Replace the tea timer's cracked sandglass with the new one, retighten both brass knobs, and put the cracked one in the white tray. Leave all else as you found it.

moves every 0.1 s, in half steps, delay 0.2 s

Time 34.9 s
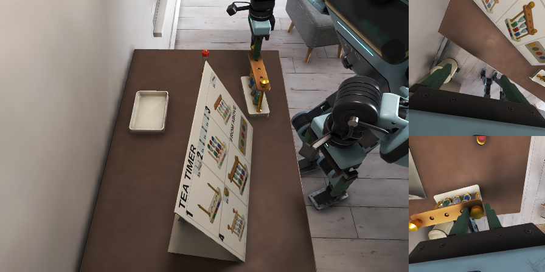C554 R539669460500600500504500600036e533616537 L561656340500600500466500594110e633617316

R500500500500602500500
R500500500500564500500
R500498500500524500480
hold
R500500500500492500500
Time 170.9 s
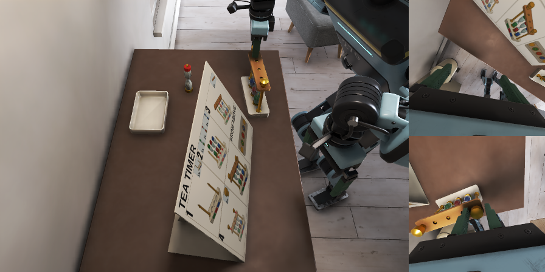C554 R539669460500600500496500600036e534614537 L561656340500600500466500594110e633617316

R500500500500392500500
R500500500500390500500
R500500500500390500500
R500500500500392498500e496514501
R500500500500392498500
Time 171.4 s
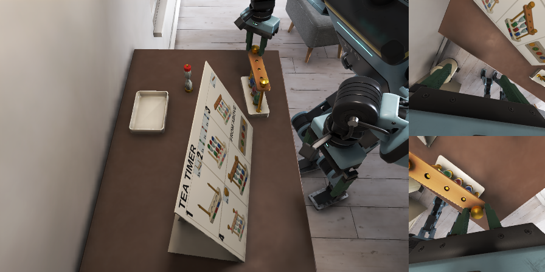C554 R539669460500600500413500550036e532619537 L561656339500600500466500594110e633617316

R500500500500392500500
R500502500500392500500
R500502500500392500500e496516501
R500500500500392500500
R500500500500392500500e498508500
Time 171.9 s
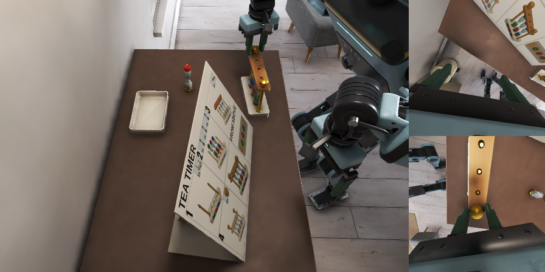C554 R539669460500600500411500454036e531624536 L561656340500600500466500594110e633617316

R500500500500392498500
R500500500500392498500
R500500500500390500500
R500500500500392500500e497514496
R500500500500392500500
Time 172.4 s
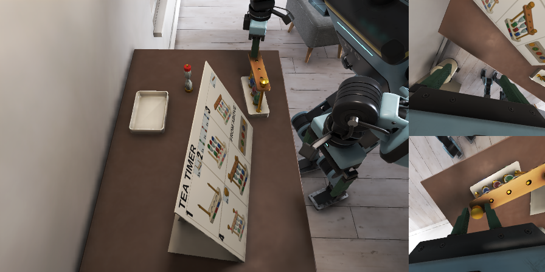C554 R539669460500600500481500402036e530628535 L561656340500600500466500594110e633617316

R500500500500392500500e498510498
R500500500500392500500
R500500500500398500500
R500500500500436500500
R500498500500476500480
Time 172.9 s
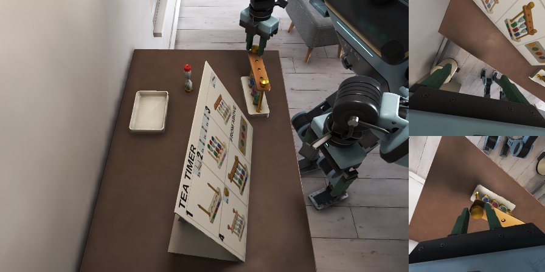C554 R538669460500600500573500432036e529631535 L561656340500600500466500594110e633617316

hold
R500500500500508500500
R500500500500546500500e502488500
R500500500500586500500
R500500500500606500500
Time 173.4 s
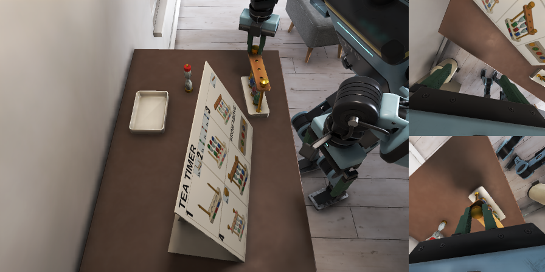C554 R539669460500600500593500464025e529633534 L561656340500600500466500594110e633617316

R500500500500610500500e503482504
R500500500500610500500
R500500500500610500500
R500500500500610500500
R500500500500610500500e504482503 Le500502500
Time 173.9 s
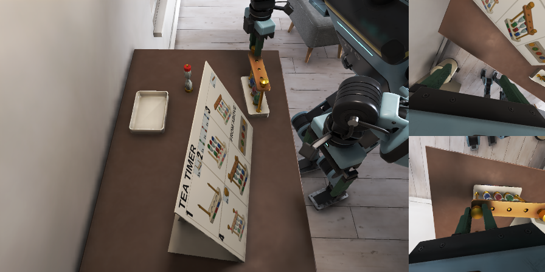C554 R539669460500600500527500404025e530629535 L561656340500600500466500594110e633617316

R500500500500610500500
R500500500500610500500
R500500500500610500500e504484501
R500500500500610500500
R500500502500612500500e506480501
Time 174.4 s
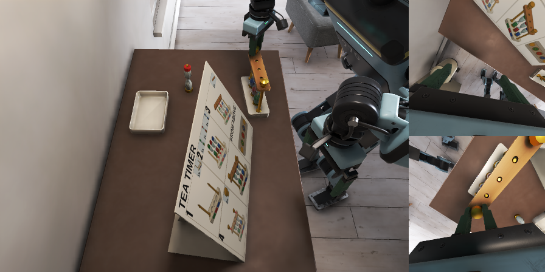C554 R539669460500600500432500426025e530626536 L561656339500600500466500594110e633617316

R500500502502612500500
R500500502502610500500
R500500502502610500500e506480503
R500500500502610500500
R500500500502610500500
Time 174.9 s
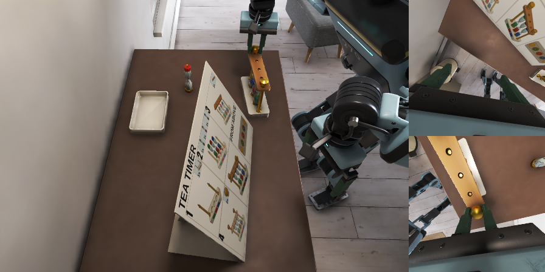C554 R539669460500600500402500520025e531621536 L561656339500600500466500594110e633617316

R500500502500610502500e506482499
R500500502502610502500
R500500500502610500500e508474499
R500500500500610500500
R500500500502610500500
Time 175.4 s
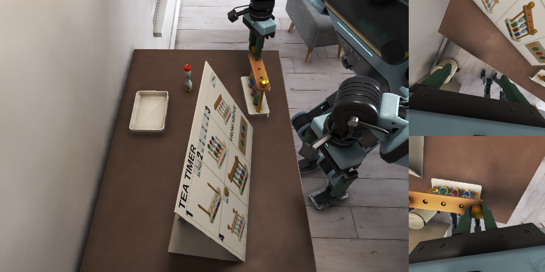C554 R539669460500600500456500590025e533616537 L561656339500600500466500594110e633617316

R500500500502610500500
R500500500500610500500e510474499
R500500500500602500500
R500500500500564500500
R500500500500524500500
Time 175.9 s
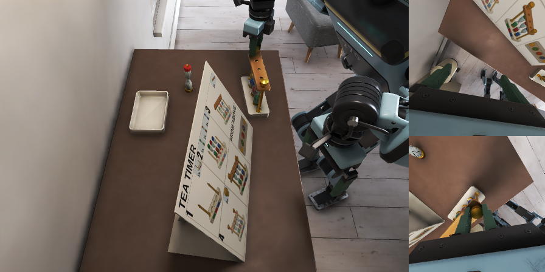C554 R539669460500600500562500579025e535610537 L561656340500600500466500594110e633617316

hold
hold
R500500500502500500511
R500500500502492500500
R500500500500454500500
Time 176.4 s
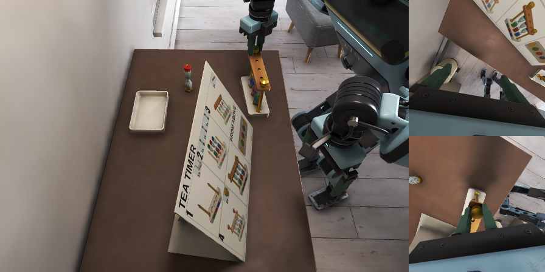C554 R539669460500600500582500558025e536609537 L561656340500600500466500594110e633617316

R500500500498414500500
R500500502500394500500
R500500500500390500500e494516499
R500500500500390500500
R500500500500390500500
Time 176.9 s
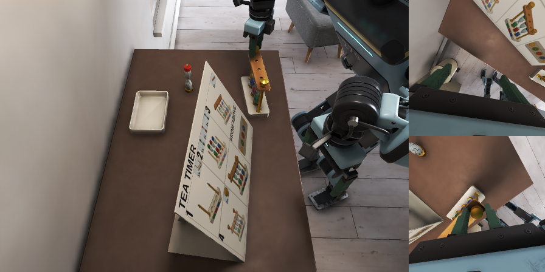C554 R539669460500600500551500586036e534612537 L561656340500600500466500594110e633617316

R500500500500390500500
R500500500500390500500e494516499
R500500500500390500500
R500502500500390498500
R500502500500390498500e496514499
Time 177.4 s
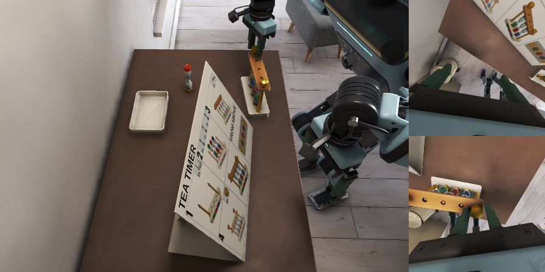C554 R539669460500600500444500583036e533617537 L561656340500600500466500594110e633617316

R498500500500392500500
R500500500500390500500
R500500500500390500500
R500500500500390500500e496514499
R500500500500390500500
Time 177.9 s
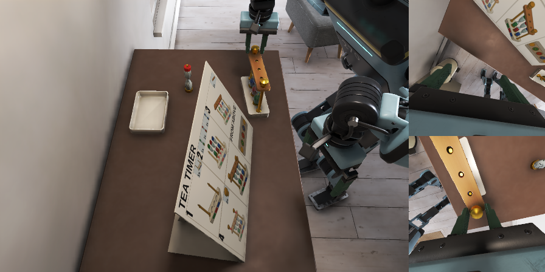C554 R538669460500600500400500507036e531622536 L561656339500600500466500594110e633617316

R500500500500390498500
R500500500500390498500e496516497
R500500500500390500500
R500500498500390500500
R500500498500390500500e496512497
